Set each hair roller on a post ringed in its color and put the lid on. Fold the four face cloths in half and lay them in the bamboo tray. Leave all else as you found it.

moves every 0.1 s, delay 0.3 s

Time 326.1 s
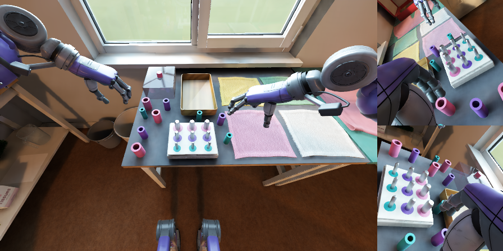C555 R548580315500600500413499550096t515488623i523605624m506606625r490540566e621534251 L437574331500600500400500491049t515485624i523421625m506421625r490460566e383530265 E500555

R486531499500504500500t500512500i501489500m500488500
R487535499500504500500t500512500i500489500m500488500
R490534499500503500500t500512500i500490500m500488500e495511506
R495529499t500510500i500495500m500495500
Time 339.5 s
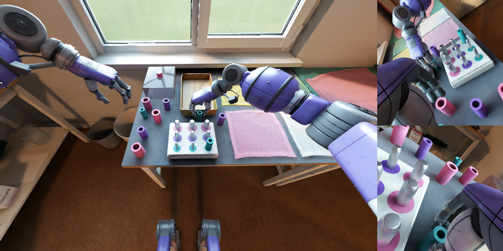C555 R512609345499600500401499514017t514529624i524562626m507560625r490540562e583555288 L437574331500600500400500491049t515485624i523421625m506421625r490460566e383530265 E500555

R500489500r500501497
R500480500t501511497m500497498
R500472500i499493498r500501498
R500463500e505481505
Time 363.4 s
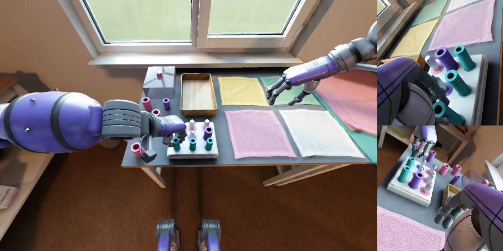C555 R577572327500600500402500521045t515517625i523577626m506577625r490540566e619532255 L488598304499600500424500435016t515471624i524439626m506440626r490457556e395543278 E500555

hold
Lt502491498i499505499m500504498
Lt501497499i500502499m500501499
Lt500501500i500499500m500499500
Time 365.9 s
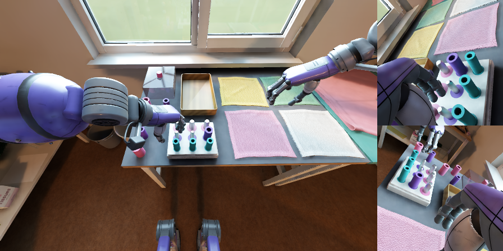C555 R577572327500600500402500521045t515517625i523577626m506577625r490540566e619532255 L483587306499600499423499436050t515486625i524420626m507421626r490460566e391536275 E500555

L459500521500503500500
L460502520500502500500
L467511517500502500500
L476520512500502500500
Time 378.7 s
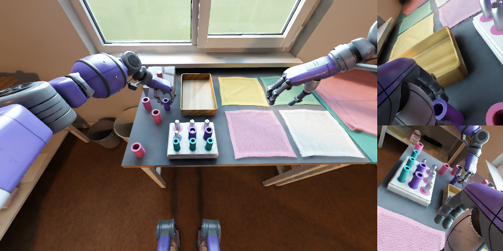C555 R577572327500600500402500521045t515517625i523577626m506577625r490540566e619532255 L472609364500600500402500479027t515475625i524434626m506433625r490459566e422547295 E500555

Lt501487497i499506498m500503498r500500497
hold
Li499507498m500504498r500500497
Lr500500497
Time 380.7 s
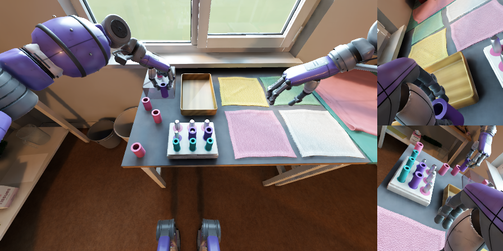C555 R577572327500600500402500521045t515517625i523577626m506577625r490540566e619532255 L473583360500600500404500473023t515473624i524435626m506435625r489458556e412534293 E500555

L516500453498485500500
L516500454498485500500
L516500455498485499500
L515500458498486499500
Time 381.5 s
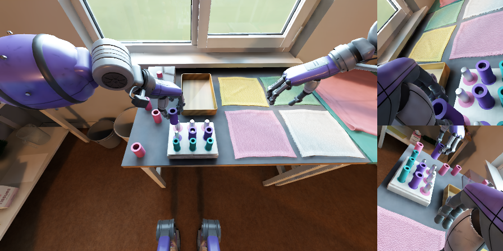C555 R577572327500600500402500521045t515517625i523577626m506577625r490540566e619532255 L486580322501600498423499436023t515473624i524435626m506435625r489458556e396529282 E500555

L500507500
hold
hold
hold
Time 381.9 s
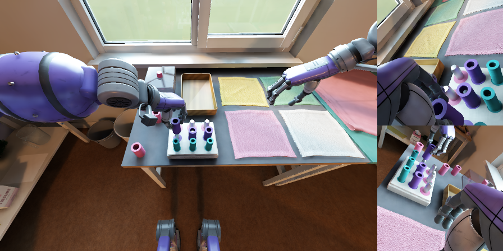C555 R577572327500600500402500521045t515517625i523577626m506577625r490540566e619532255 L488585315501600497429498430023t515473624i524435626m506435625r489458556e397532282 E500555

L500501500501500500500
L499502499502500500500
L499503499502500500500
L500504499502500500500
L500506500
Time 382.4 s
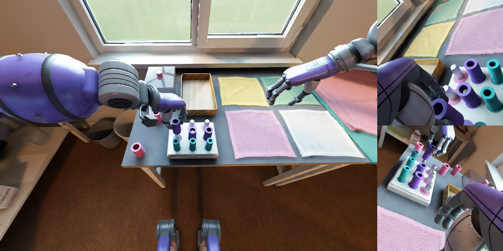C555 R577572327500600500402500521045t515517625i523577626m506577625r490540566e619532255 L488586315501600497428499430023t515473624i524435626m506435625r489458556e397532282 E500555

L500507500
L500508500
L500508500
L500511500
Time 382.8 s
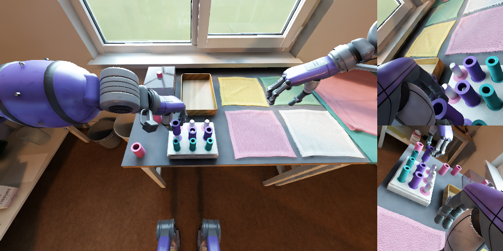C555 R577572327500600500402500521045t515517625i523577626m506577625r490540566e619532255 L488588315501600500428500430023t515473624i524435626m506435625r489458556e397534282 E500555

L500513500t500488497r500499499
L500514500
L500515500
L500513500
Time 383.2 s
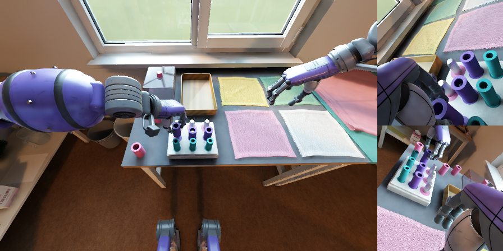C555 R577572327500600500402500521045t515517625i523577626m506577625r490540566e619532255 L488592315501600500428500430023t515473624i524435626m506435625r489457556e397536282 E500555

L500510500
L500505500
hold
hold
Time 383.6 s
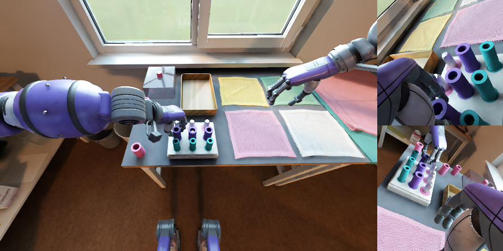C555 R577572327500600500402500521045t515517625i523577626m506577625r490540566e619532255 L488598315501600500428500430023t514473624i524435626m506435625r489457555e397540281 E500555

hold
Lt501494499i499504499m500503499
Lt501500500i500501500m500501500
Lt500501500i500499500m500499500
Lt500501500i500498500m500498500
Lt500501500i500497500m500497500
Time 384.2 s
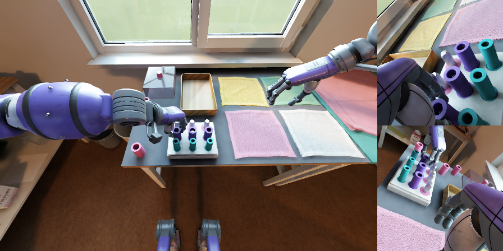C555 R577572327500600500402500521045t515517625i523577626m506577625r490540566e619532255 L488599315501600500428500430024t514473624i524435626m506435625r489457555e397540281 E500555

Lt500502500i500497500m500497500
Lt500507500i500492500m500492500r500502504
Lt500506500r501503506
Lr501502507
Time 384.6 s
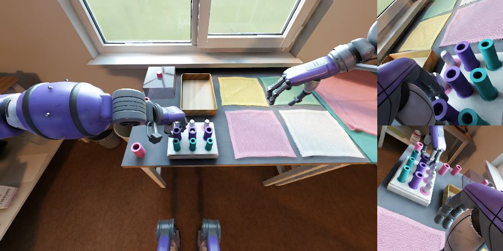C555 R577572327500600500402500521045t515517625i523577626m506577625r490540566e619532255 L488599315501600500428500430028t515476625i524433626m506432625r489457555e397540281 E500555

Lr500501506
Lr500500504
Lr500500503
hold
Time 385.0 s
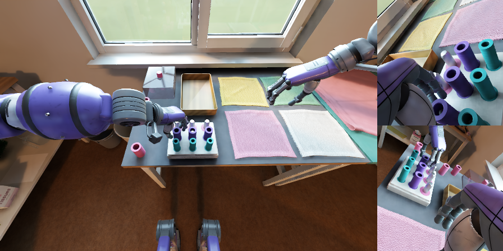C555 R577572327500600500402500521045t515517625i523577626m506577625r490540566e619532255 L488599315501600500428500430041t515481624i524425626m506425625r490459561e397540281 E500555

hold
L500496500t500505500i499495500m500495500
L500490500t500506500i499494500m500494500e500491502
L500483500
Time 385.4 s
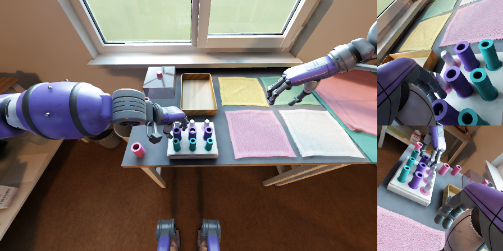C555 R577572327500600500402500521045t515517625i523577626m506577625r490540566e619532255 L488599315501600500428500430042t515482624i524425626m506424625r490460566e397540281 E500555

L498477499
L489474496500501501500
L478476493500503501500
L467486490500506500500
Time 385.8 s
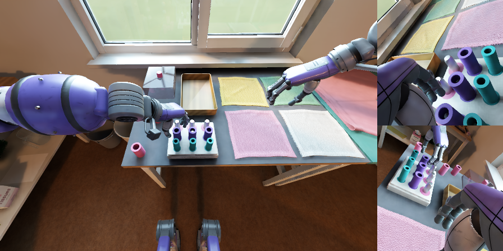C555 R577572327500600500402500521045t515517625i523577626m506577625r490540566e619532255 L488594315501600500428500430053t514487624i523419626m506419625r490460566e397537282 E500555

L460495487500507500500
L457499486500507500500
L457500486500506500500
L458500486499506500500
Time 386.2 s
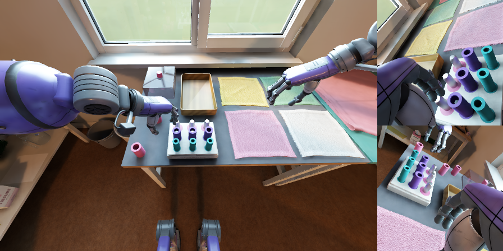C555 R577572327500600500402500521045t515517625i523577626m506577625r490540566e619532255 L477586311500600500424500435054t514488624i523419626m506418625r490460566e389531274 E500555

L459503487499507501500
L467512490500506501500
L477521493
L489524496499502500500
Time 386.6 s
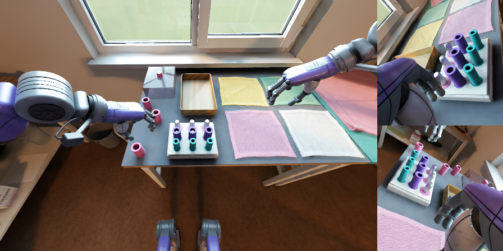C555 R577572327500600500402500521045t515517625i523577626m506577625r490540566e619532255 L461585306500600500419501441054t514488624i523419626m506418625r490460566e377529253 E500555

L496524499
L500524500
L500523500
L500523500e501503506
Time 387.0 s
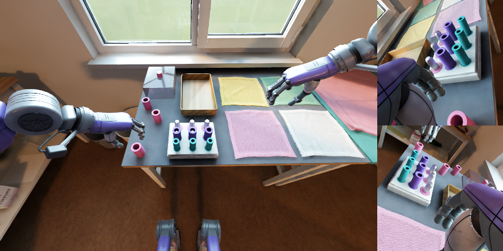C555 R577572327500600500402500521045t515517625i523577626m506577625r490540566e619532255 L450594303500600500415500447054t514488624i523419626m506418625r490460566e375529243 E500555

L500522500
L500516500
L500511500
L500506500
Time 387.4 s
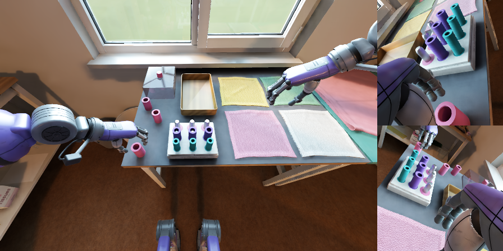C555 R577572327500600500402500521045t515517625i523577626m506577625r490540566e619532255 L450604303500600500415500447054t514488624i523419626m506418625r490460566e375531246 E500555

hold
hold
hold
Lt501493500i500505500m500505500
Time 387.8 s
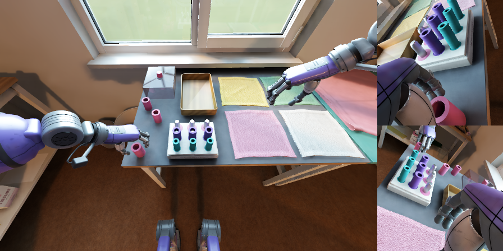C555 R577572327500600500402500521045t515517625i523577626m506577625r490540566e619532255 L450609303500600500415500447054t514488624i523419626m506418625r490460566e376533247 E500555

hold
Li500505500m500505500
Lt500496500i500506500m500505500
Lt500496500i500506500m500505500
Lt500496500i500506500m500505500
Lt500496500i500506500m500505500
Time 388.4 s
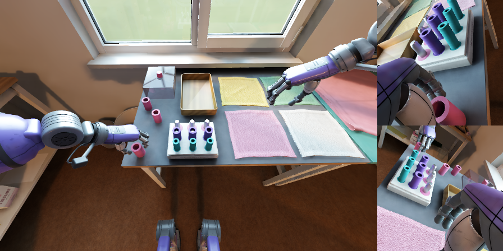C555 R577572327500600500402500521045t515517625i523577626m506577625r490540566e619532255 L450609303500600500415500447043t515481624i523424626m506423625r490460566e376533247 E500555

Lt500501500i500502500m500505500
Lm500505500
Lt500495499i500504499m500501499
Lt500488498i500506499m500501499r500500498
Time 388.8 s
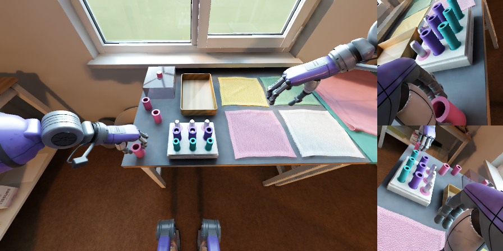C555 R577572327500600500402500521045t515517625i523577626m506577625r490540566e619532255 L450609303500600500415500447033t515478625i523430626m506430626r490460566e376533247 E500555

Lr500500497
Lm500503499r500500497
Lt502491498i499506498r500500497
Li499507498r500500497
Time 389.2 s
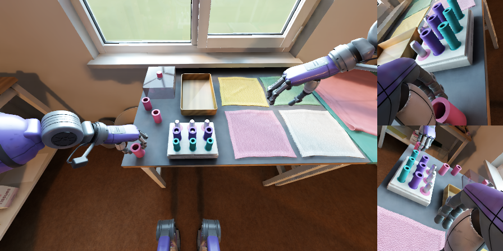C555 R577572327500600500402500521045t515517625i523577626m506577625r490540566e619532255 L450609303500600500415500447032t515478624i524431626m506431625r490460566e376533247 E500555

Lr500500497
Lm500504499r500500497
L500498500t501490499r500499497
L500493500t501489498
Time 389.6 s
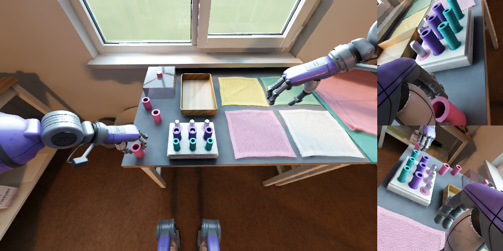C555 R577572327500600500402500521045t515517625i523577626m506577625r490540566e619532255 L450609303500600500415500447031t515478624i524431626m506431625r490459561e376533247 E500555

L500486500r500499498
L500479500r500499498
L500471500
L500464500r500499499
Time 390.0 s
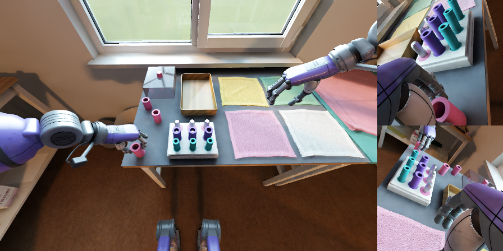C555 R577572327500600500402500521045t515517625i523577626m506577625r490540566e619532255 L450608303500600500416500447031t515478624i524431626m506432625r490459558e376532247 E500555

L503459501500499500500i499508498
L507458504t501488497m500504498
L515467510500498500500
L527481518500496500500e510495535
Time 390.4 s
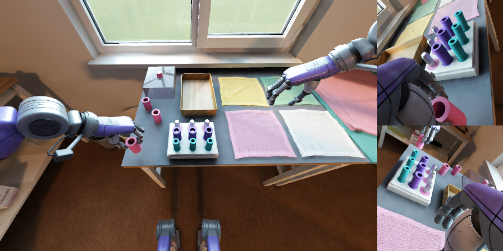C555 R577572327500600500402500521045t515517625i523577626m506577625r490540566e619532255 L450595303500600500415500447031t515478624i524431626m506431625r490458556e375529244 E500555

L535492523500495500500
L537497525500495500500
L538500525500495500500
L537500525501494500500
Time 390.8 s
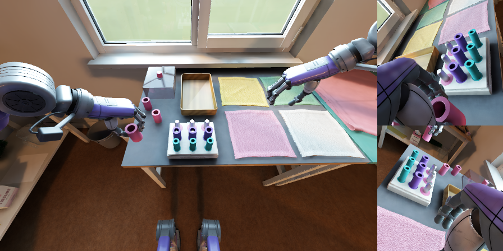C555 R577572327500600500402500521045t515517625i523577626m506577625r490540566e619532255 L457581307500600500418500443031t515477624i524432626m506432625r490457556e377526251 E500555

L537500524501494500500
L537500524501495500500
L531502520501496499500
L523507515501497499500
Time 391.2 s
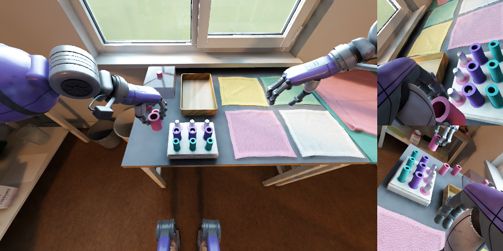C555 R577572327500600500402500521045t515517625i523577626m506577625r490540566e619532255 L471580316499600500422499438031t515477624i524432626m506432625r490457556e387527271 E500555

L513511509501498500500e512504511
L505512504e506503505
L501508501
hold
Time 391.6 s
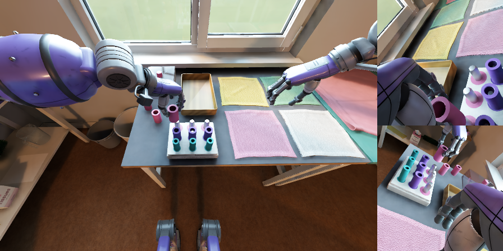C555 R577572327500600500402500521045t515517625i523577626m506577625r490540566e619532255 L487582326500600500427500432031t515477624i524432626m506432625r490457556e398529284 E500555

hold
hold
L499501500499500499500
L499502500498500499500
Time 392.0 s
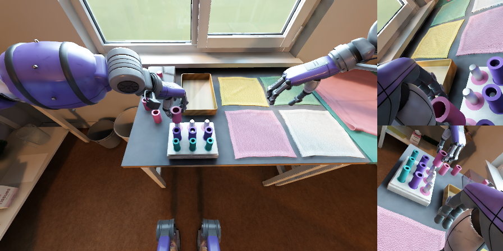C555 R577572327500600500402500521045t515517625i523577626m506577625r490540566e619532255 L488585328500600501427500431031t515477624i524432626m506432625r490457556e400530285 E500555

L499503500498500499500
L500504500498500499500
L500506500
L500507500
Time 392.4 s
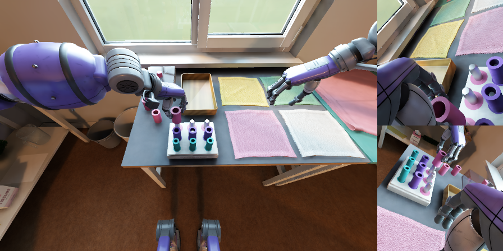C555 R577572327500600500402500521045t515517625i523577626m506577625r490540566e619532255 L488586328501600499427500431031t515477624i524432626m506432625r490457556e400530285 E500555

L500508500
L500509500
L500511500
L500513500
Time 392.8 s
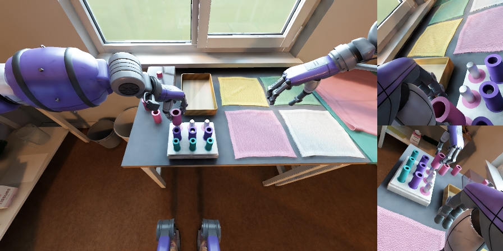C555 R577572327500600500402500521045t515517625i523577626m506577625r490540566e619532255 L488588327502600498427499431031t515477624i524432626m506432625r490457556e400532285 E500555

L500514500t502488498i498508498m500504499
L500515499
L500513500
L500511500
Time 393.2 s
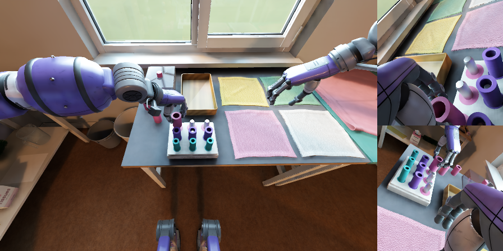C555 R577572327500600500402500521045t515517625i523577626m506577625r490540566e619532255 L488593328501600498427499431031t515477624i524432626m506432625r490457556e400534285 E500555

L500506499
L500502499
hold
hold
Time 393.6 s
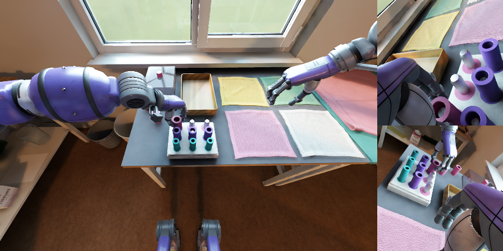C555 R577572327500600500402500521045t515517625i523577626m506577625r490540566e619532255 L488599327501600498427499431031t516478624i523431626m506432625r490457556e401537285 E500555

Lt501494499i499504499m500502500
Lt500501500i500501500m500501500
Li500499500m500499500
Lt500502500i500499500m500498500
Lt500502500i500498500m500498500
